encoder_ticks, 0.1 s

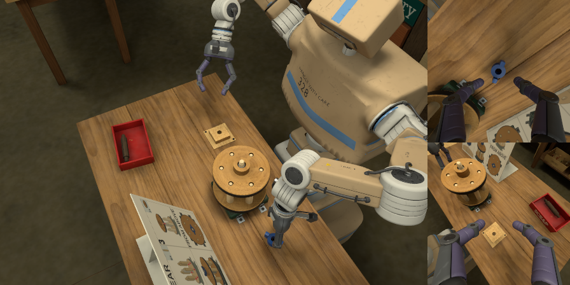R joints 151 50 -113 132 -48 16 -134, 385 -161 244, 43 48 -77, 75 -67 0, 50, tips 0 -33 146, 0 33 146. L joints 126 33 -121 106 -71 20 34, 408 274 72, 3 1 -100, 57 82 3, 54, tips 0 36 146, 0 -35 146. Torso joints 384. Base. Camera 719 543 1044, -25 -53 -81, -89 45 -2
3764,2620,763,3546,1497,2231,523,50,0,-33,146,0,33,146,3482,2424,673,3254,1238,2280,2439,54,0,36,146,0,-35,146,384,0,0,2048

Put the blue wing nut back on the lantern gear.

3764,2620,763,3546,1498,2231,523,50,0,-33,146,0,33,146,3452,2428,677,3235,1241,2275,2507,55,0,36,146,0,-35,146,384,0,0,2048
